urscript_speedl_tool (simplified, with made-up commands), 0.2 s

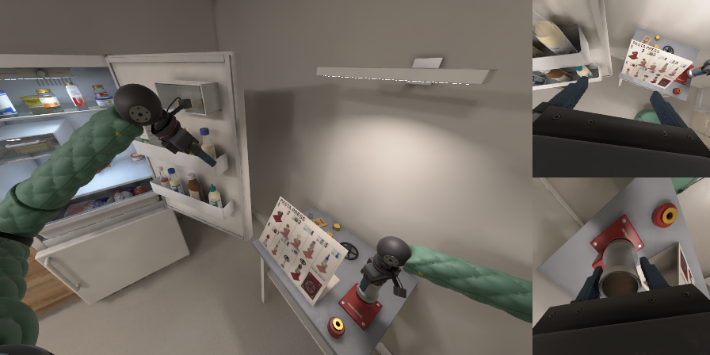R 394 700 342, 0 100 0, -98 0 -22, 64. L -207 247 518, 38 81 46, 70 8 -71, 110. Base. Camera 1684, 0 54 84, 100 0 0

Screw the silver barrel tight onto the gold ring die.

right: speedl(in_tool([0.000, 0.000, 0.000, 0.02, 0.01, -0.30]), a=5)
right: rq_move(106)
left: speedl(in_tool([0.000, 0.000, 0.000, 0.00, 0.00, 0.00]), a=5)
left: rq_move(0)
set_base([0.000, 0.000, 0.00])
